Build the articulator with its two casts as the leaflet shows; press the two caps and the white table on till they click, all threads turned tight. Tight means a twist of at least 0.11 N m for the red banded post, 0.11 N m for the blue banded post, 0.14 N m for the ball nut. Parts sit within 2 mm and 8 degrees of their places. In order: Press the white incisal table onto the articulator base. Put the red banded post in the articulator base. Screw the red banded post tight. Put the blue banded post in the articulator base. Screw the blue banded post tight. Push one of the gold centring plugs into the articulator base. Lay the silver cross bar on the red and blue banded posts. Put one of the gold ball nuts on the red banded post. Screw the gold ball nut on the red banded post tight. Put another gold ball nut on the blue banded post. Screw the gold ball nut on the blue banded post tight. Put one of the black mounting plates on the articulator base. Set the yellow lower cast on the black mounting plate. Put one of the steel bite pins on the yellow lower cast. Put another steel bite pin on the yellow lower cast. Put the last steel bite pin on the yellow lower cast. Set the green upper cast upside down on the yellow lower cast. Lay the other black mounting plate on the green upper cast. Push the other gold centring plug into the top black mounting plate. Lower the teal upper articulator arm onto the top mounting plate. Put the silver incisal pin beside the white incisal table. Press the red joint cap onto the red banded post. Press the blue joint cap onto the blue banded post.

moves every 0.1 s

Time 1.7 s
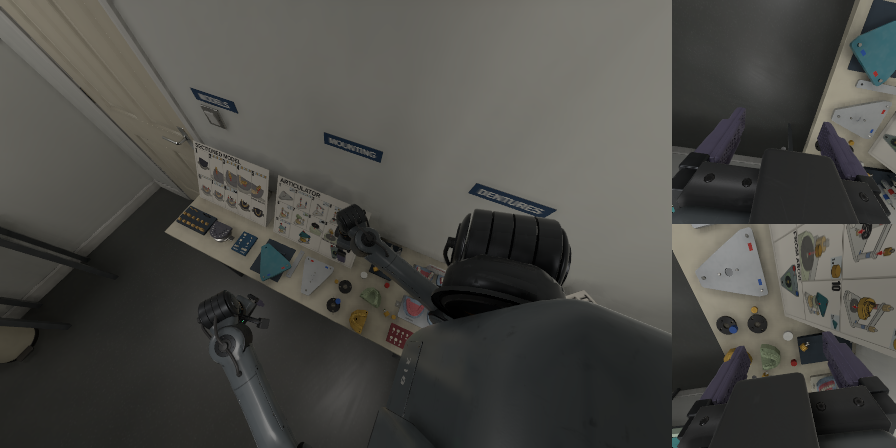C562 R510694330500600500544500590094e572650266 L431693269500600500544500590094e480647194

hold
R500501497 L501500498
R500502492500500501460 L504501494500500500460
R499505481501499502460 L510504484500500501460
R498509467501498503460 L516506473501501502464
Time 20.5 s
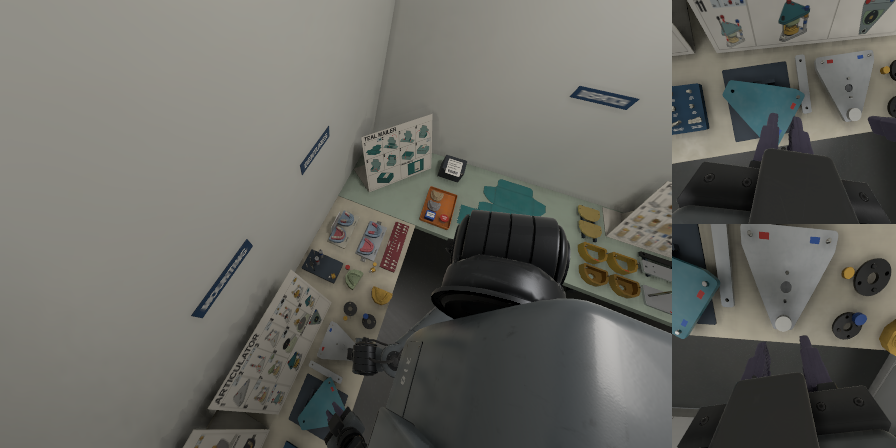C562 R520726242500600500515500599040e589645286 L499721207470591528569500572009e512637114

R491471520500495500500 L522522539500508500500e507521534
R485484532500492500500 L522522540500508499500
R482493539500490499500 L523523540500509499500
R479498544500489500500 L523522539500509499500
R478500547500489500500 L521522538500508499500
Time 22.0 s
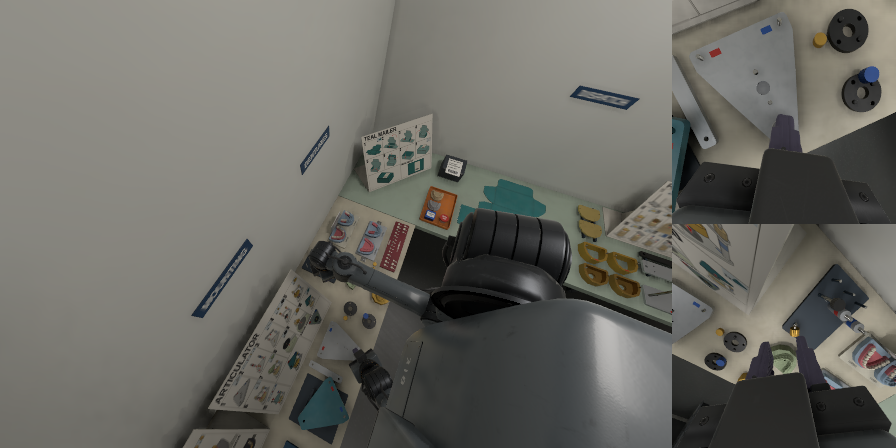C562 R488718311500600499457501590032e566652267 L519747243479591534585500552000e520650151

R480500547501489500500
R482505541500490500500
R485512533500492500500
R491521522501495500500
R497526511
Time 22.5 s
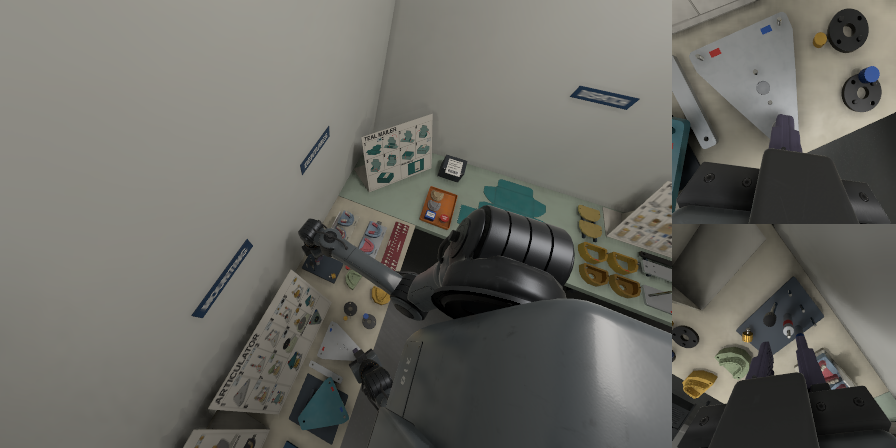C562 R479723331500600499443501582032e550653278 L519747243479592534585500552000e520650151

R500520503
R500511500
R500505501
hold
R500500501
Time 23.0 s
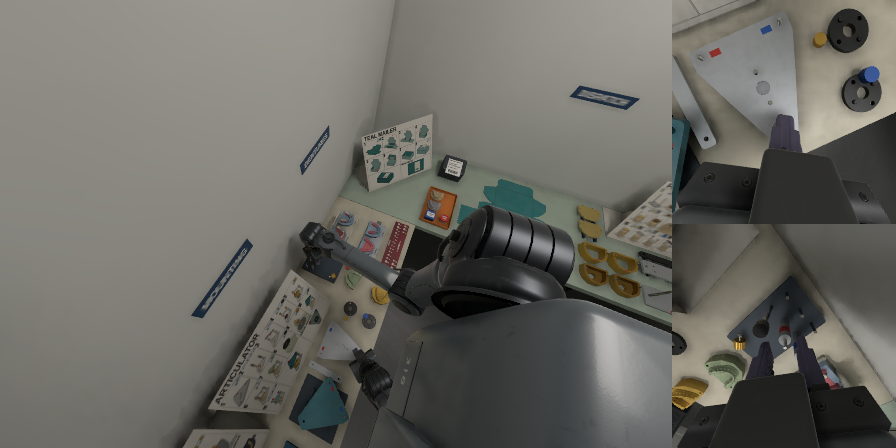C562 R478729332500600500443500582032e549653280 L519747243479591534585500552000e520650151

R500500500
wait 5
R501499501
hold
R500500501
hold
hold
R500502501
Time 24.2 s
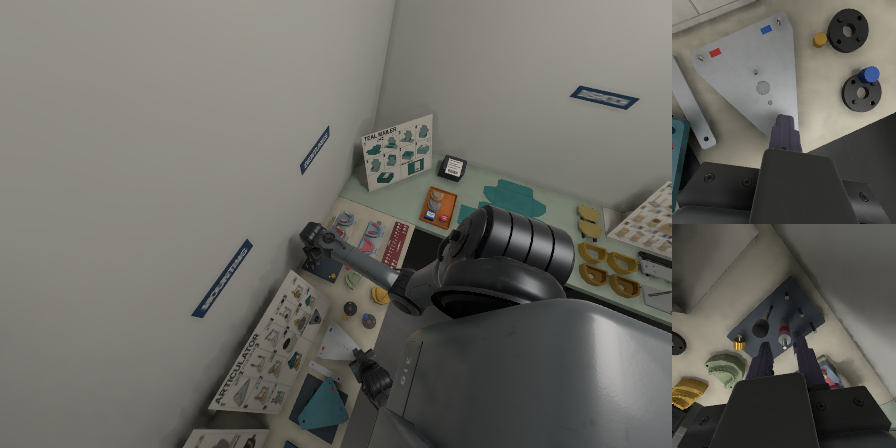C562 R478729332500600500443500582032e549653280 L519747243479591534585500552000e520650151

R500506501
R500512500
R499517500
R499518501
R500515501
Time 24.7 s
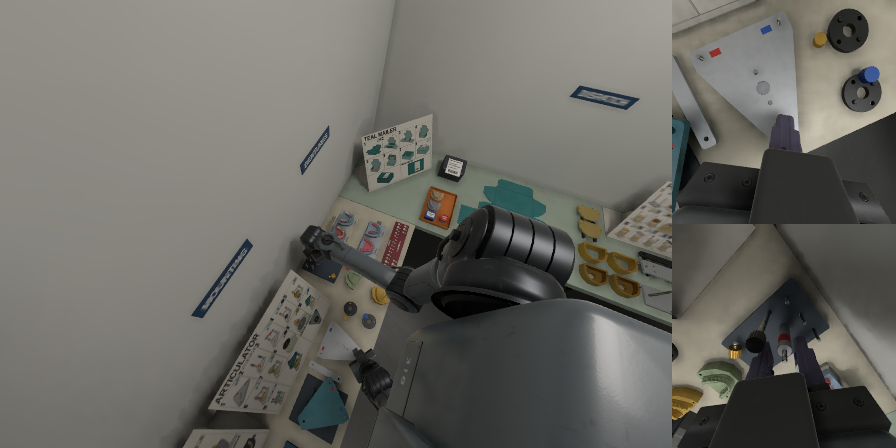C562 R478737332500600500443500582032e547653282 L519747243479591534585500552000e520650151

R500510500
R500505500
R500502501
hold
hold
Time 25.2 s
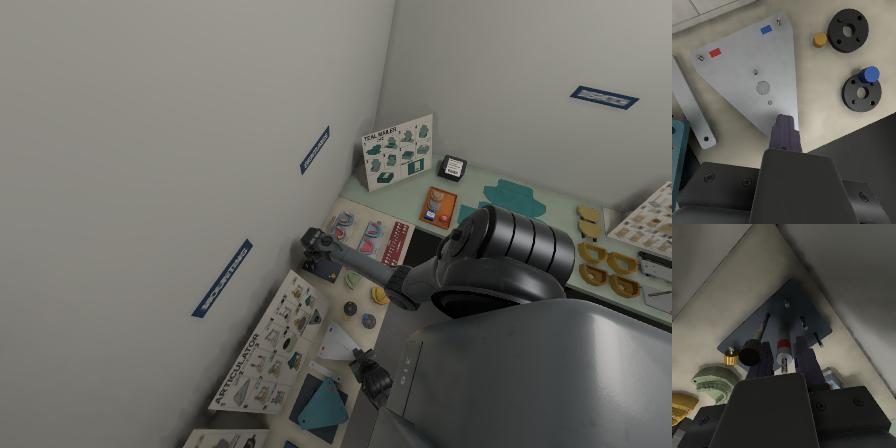C562 R478740332500600500443500582032e547653283 L519747243479591534585500552000e520650151

R500500500500499500468
hold
R500500501500500500500
hold
hold
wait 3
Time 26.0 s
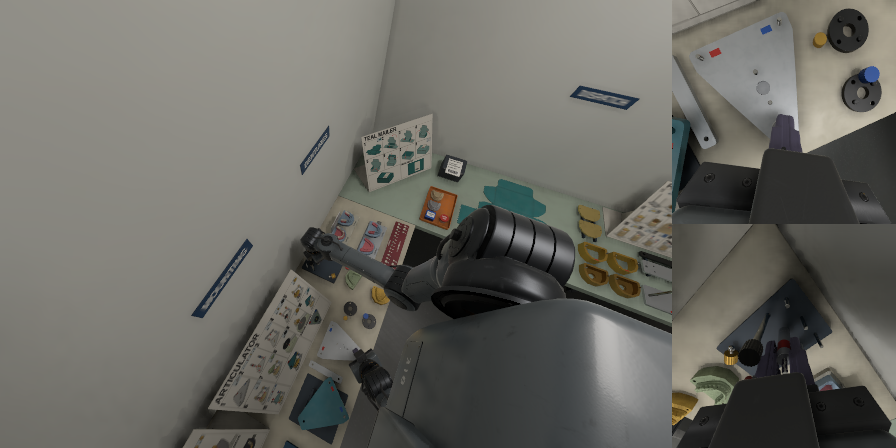C562 R478740332500600500442500582017e546653283 L519747243479591534585500552000e520650151

R501497500
R501494500
R501489500
R504484499
R513485494
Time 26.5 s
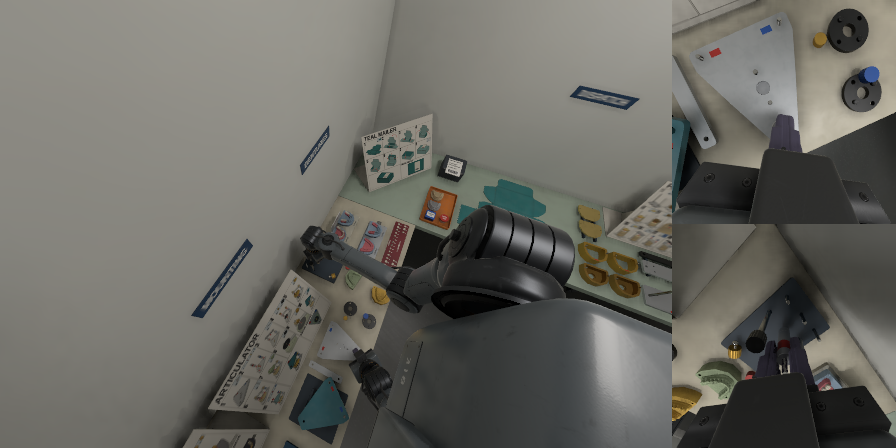C562 R479735332500600500442500582017e549653281 L519747243479591534585500552000e520650151

R523490489
R535495485
R542498482
R543500478e532495467
R538500476500501500500e530493468
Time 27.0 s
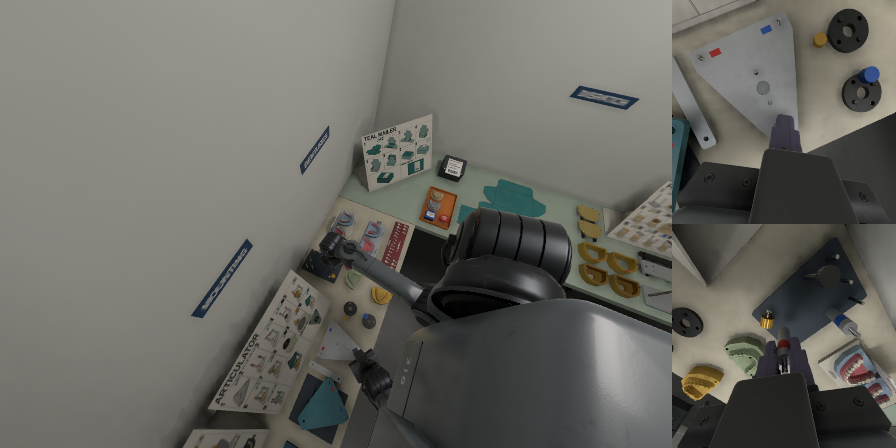C562 R497732324500600500442500582017e563652268 L517747244479591534585500552000e518650152

R526501470500503500500
R512501464500505500500
R498500458500507500500
R490500454500509499500
R486500452500509500500
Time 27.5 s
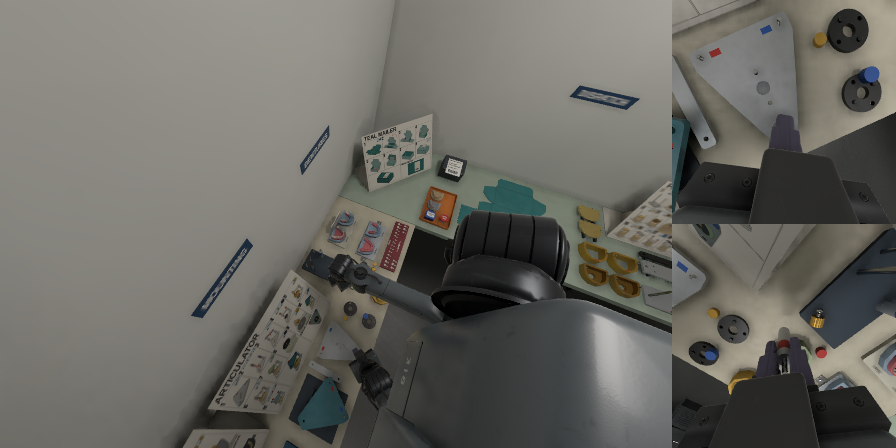C562 R502732302500600500452500588017e577648261 L517747244479591534585500552000e518650151

R485500452500509500500
R486500452499509500500
R485500452499509500500
R485501451500509500500
R485500452500509500500
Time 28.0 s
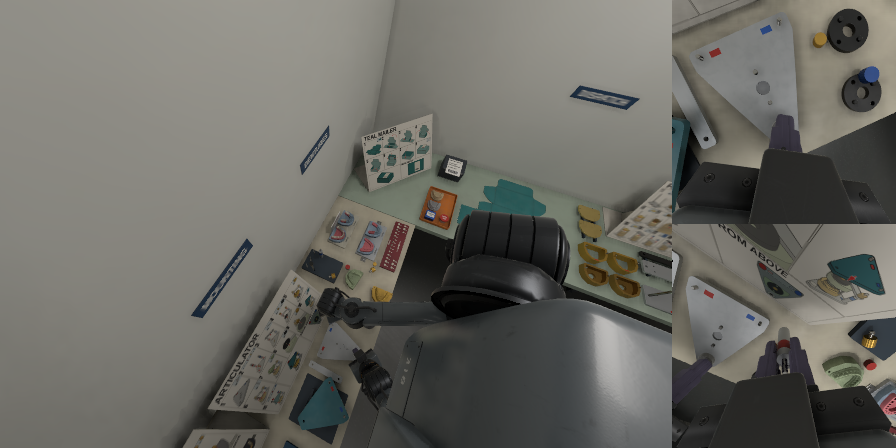C562 R495732274500600500468500595017e579649267 L519747243479591534585500552000e520650151

R486500452499509500500e483505499
R485500451499509500500e479505494
R486500452500509500500e477504494
R487501457500508500500
R490504466500506500500
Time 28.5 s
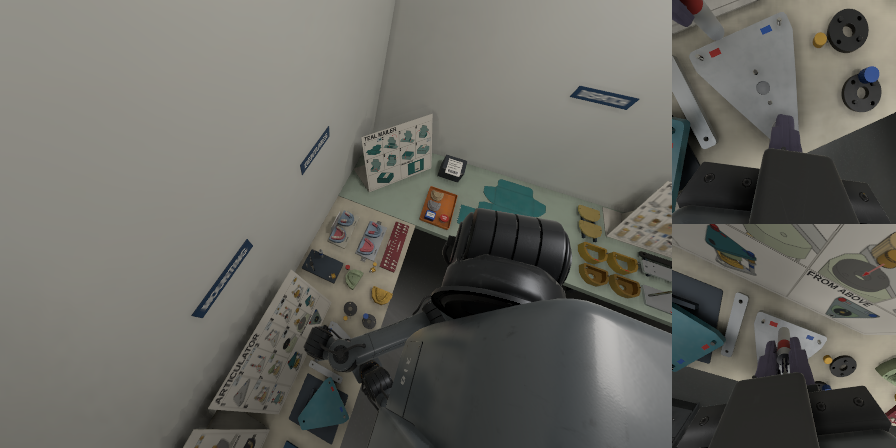C562 R487733248500600500485500599017e568652264 L519747243479591534585500552000e520650151

R493505478500504500500
R497504490
R499503497499501500500
hold
R500501500
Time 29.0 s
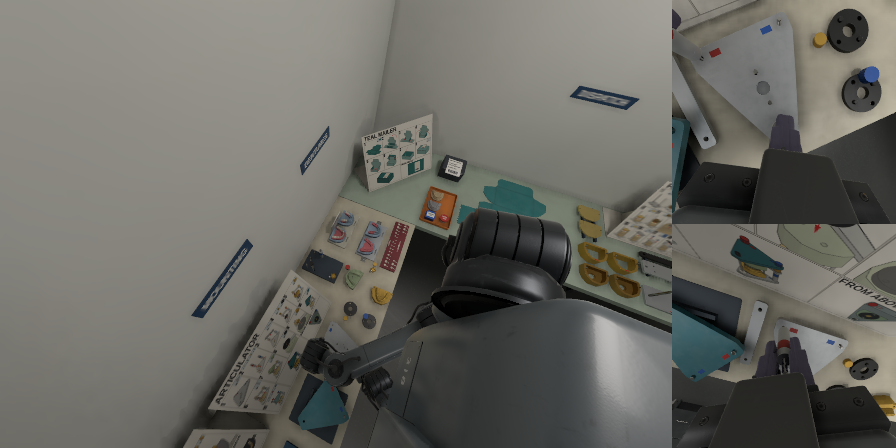C562 R485735241500600499489501599017e565652260 L519747243479591534585500552000e520650151

hold
hold
hold
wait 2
R500501500
R500503500
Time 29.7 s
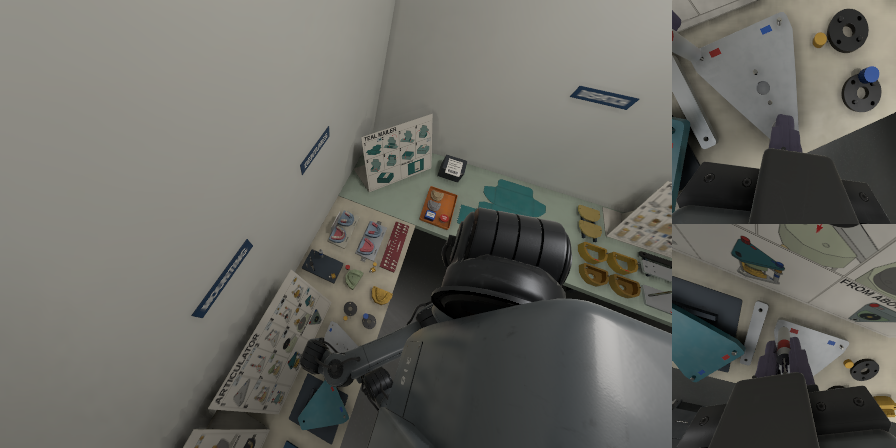C562 R485736241500600499489501599017e564651260 L519747243479591534585500552000e520650151

R500505500
R500505500
R500505501
R501505501
R500504500
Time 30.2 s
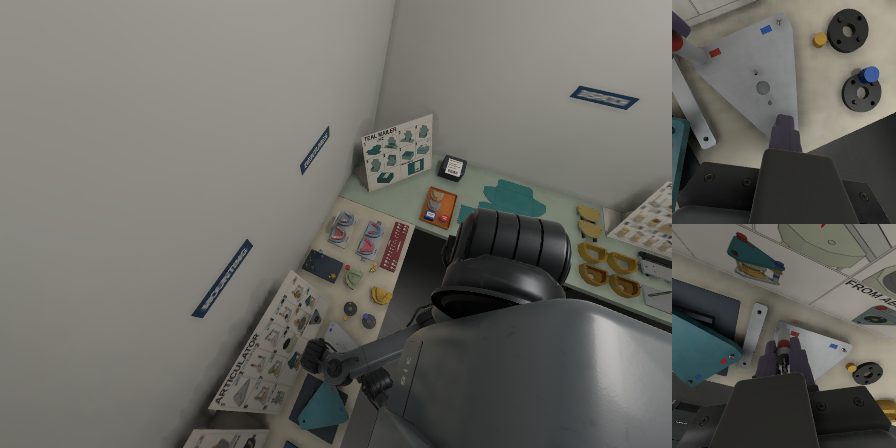C562 R485738241500600500489501599017e564651258 L519747243479591534585500552000e520650151

R500502500
R500501500500500500500
hold
hold
R500501500500521500500
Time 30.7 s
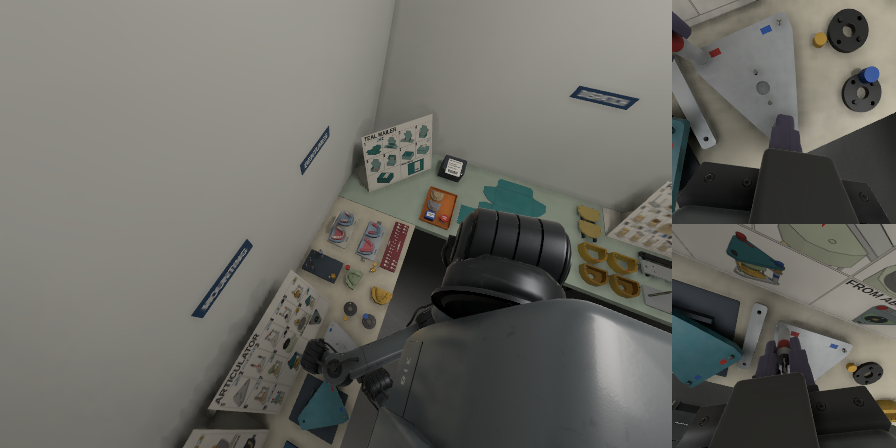C562 R485739241500600500493500600017e564651258 L519747243479591534585500552000e520650151

R500501500500542500500
R500501500500549500500e496496481
R500501500500550500500e499499495
R500501500500550500500e500500500
R500501500500550500500e499499497
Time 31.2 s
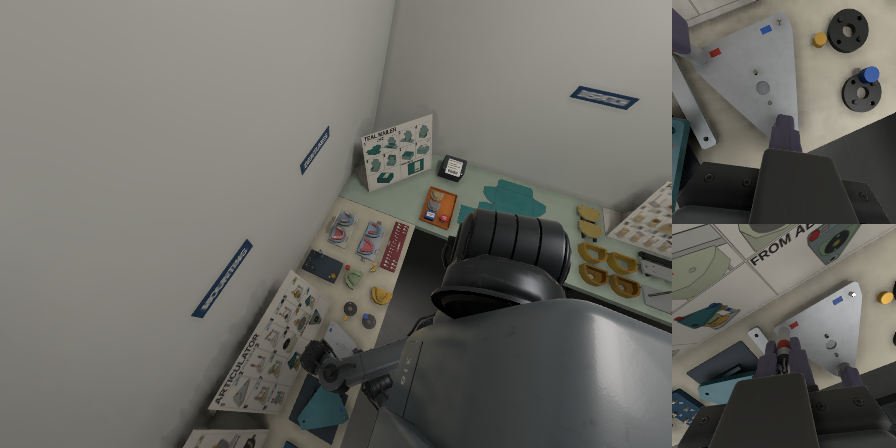C562 R485738241500600500576500564017e563650252 L519747243479591534585500552000e520650151

R500501500500550500500e499499497
R500501500500549500500e499500500
R500501500500550500500e499501502
R500501500500550500500e499501502
R500501500500549500500e499500500
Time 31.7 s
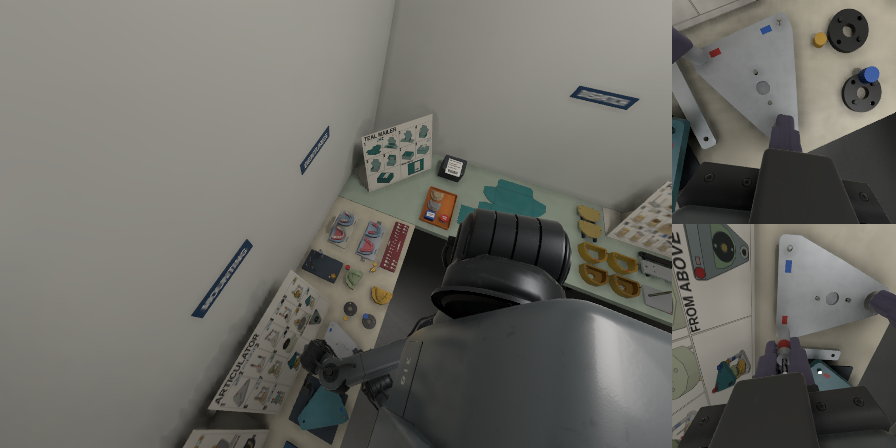C562 R485739241500600500597500475017e563650251 L519747243479591534585500552000e520650151

R500501500500549500500e498499498
R500501500500550499500e498500499
R500501500500550499500e499501501
R500501500500550500500e499501502
R500501500500549500500e499500502
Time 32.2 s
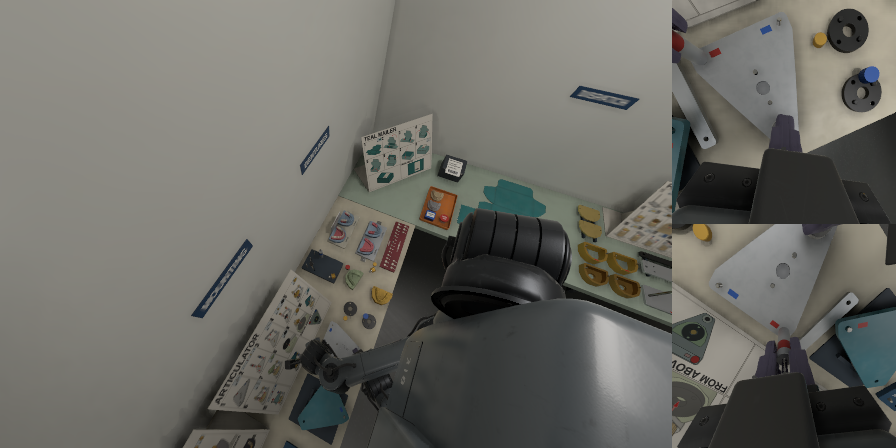C562 R485739241500600500536500407017e563650251 L519747243479591534585500552000e520650151

R500501500500549499500e498499498
R500501500500546499500e498500497
R500501500500529500500
Re499500500
hold
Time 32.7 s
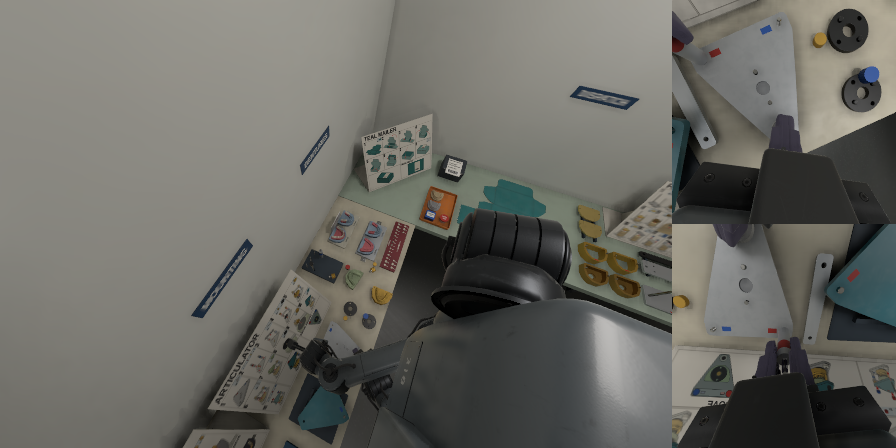C562 R485739241500600500483500401017e563649251 L519747243479591534585500552000e520650151

R500501500500500500500
R500501500500500500510
hold
hold
hold
hold
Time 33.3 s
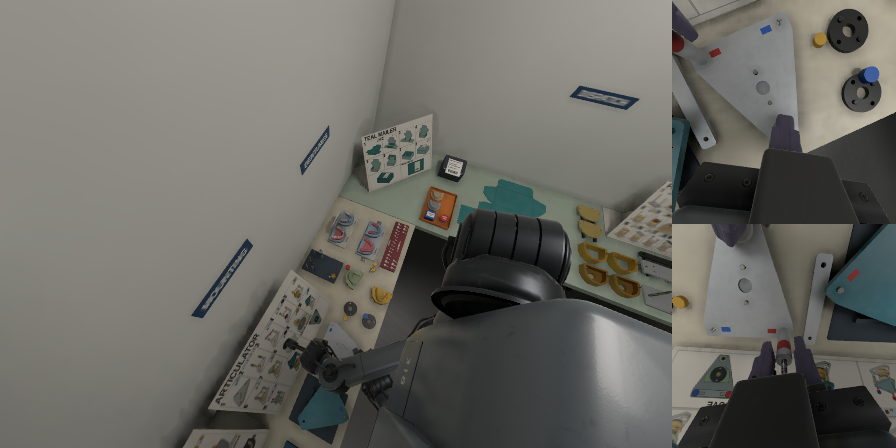C562 R485739241500600500482500402027e563650251 L519747243479591534585500552000e520650151

hold
R500500501500496500500
R500500501500478500500
R500500501500458500500
R500500501500449500500e503507533
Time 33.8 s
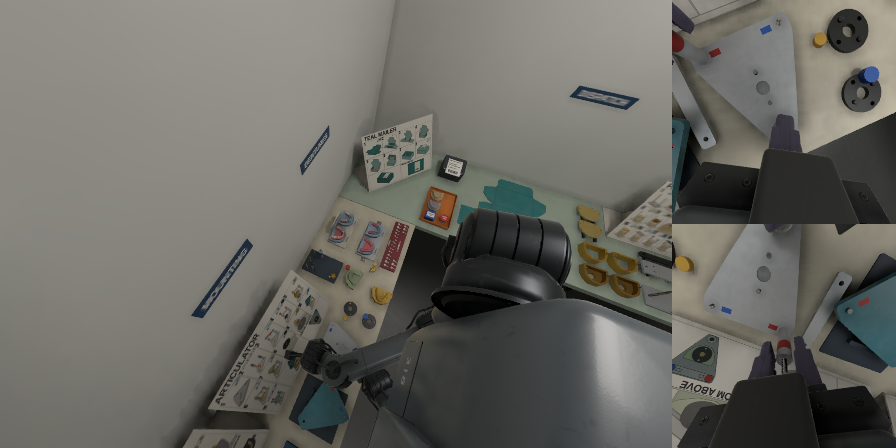C562 R485739241500600500526500403027e563651257 L519747243479591534585500552000e520650151

R500500500500448500500
R500500501499448500500
R500500500499448500500
R500500500499448500500
R500500501499449500500e497501523
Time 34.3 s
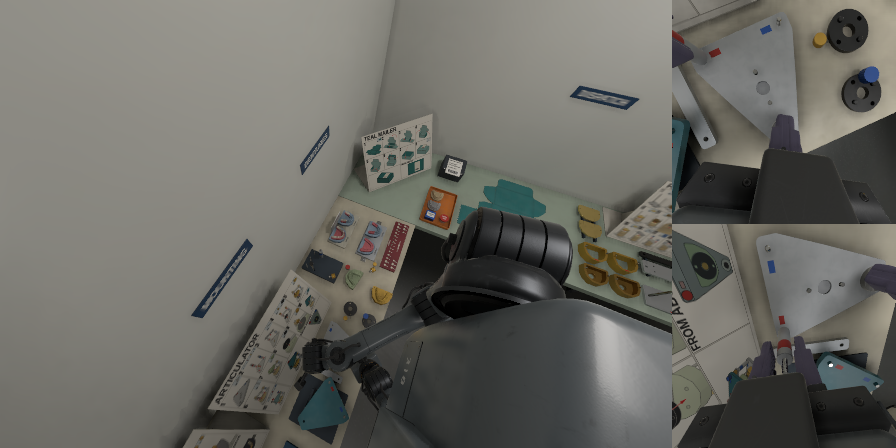C562 R485739241500600500596500471027e563653271 L519747243479591534585500552000e520650151

R500500501499449500500
R501500501500448500500
R500500500499448500500
R500500501499449500500
R500500500500449500500
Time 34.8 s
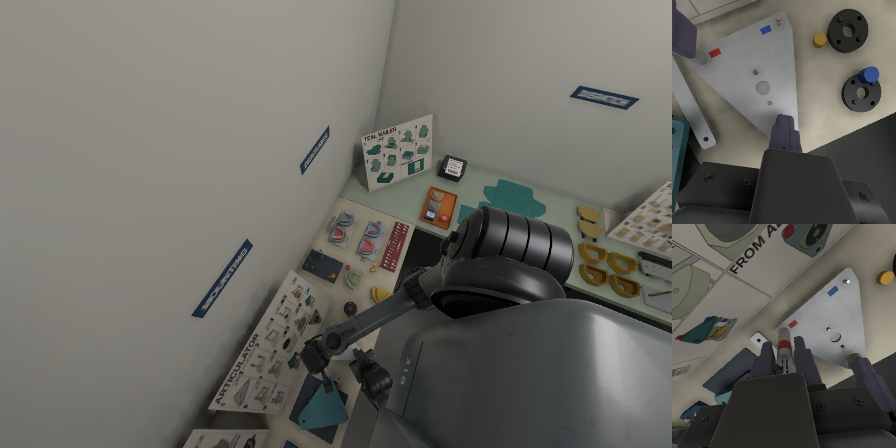C562 R485739241500600500576500565027e559653282 L519747243479591534585500552000e520650151

R500500500500449499500
R499500500499449499500e482499515
R500500501499448500500
R500500501500448500500
R500500500500449499500
